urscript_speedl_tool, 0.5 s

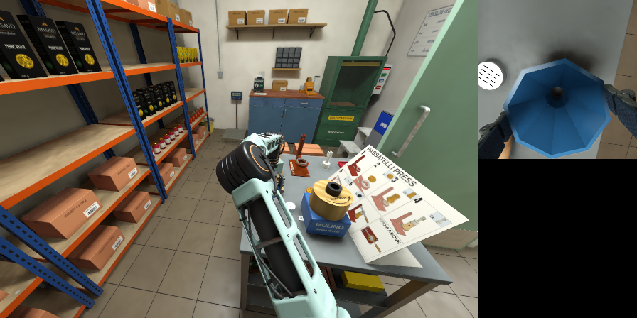R 144 569 579, 1 100 -1, -97 1 -26, 115. Base. Head 12 33. Camera 1467, 0 55 84, 100 0 0

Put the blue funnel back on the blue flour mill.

speedl(in_tool([0.071, -0.091, -0.184, -0.01, -0.01, 0.02]), a=5)
rq_move(48)
set_base([0.000, 0.000, 0.000])
set_head([0.00, 0.00])
